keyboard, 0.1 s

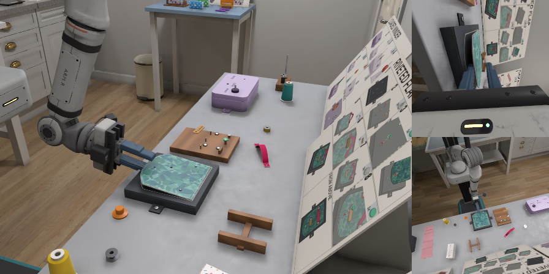R -116 425 640, 93 19 -32, 18 -98 -6, 23. Camera 472, 1 49 87, 100 -2 0

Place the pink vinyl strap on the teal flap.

> a7 r4 w3
